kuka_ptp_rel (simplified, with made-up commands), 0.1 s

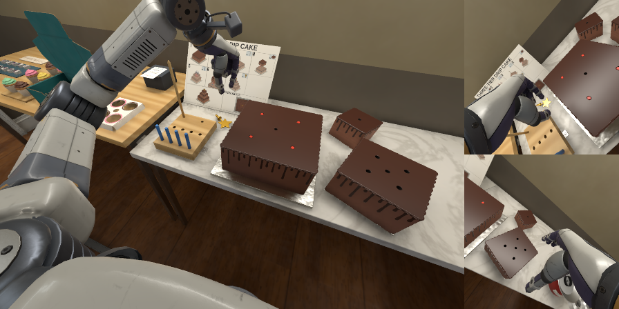R joints 119 68 -77 114 -91 96 -134, 468 -303 348, 0 0 -100, 100 0 0, 96, tips 15 -12 123, 21 106 124, 4 106 125, -13 107 122, -28 104 102. L joints 83 49 -51 106 71 -94 33, 564 218 263, 0 1 -100, -96 27 1, 15, tips 15 -26 125, 15 -68 125, 7 -43 74, -10 -40 66, -21 -39 59. Torso joints 600. Base. Camera 123 29 509, 62 24 -74, 36 -93 0

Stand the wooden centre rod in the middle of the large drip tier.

R: PTP_REL {A1 0.19, A2 -0.16, A3 0.09, A4 -0.17, A5 0.12, A6 0.22, A7 -0.01}
L: PTP_REL {A1 1.42, A2 1.48, A3 -0.26, A4 -3.19, A5 1.58, A6 0.62, A7 -3.76}
L: GRIP(14.7)
SET_torso({t1 -1.7})
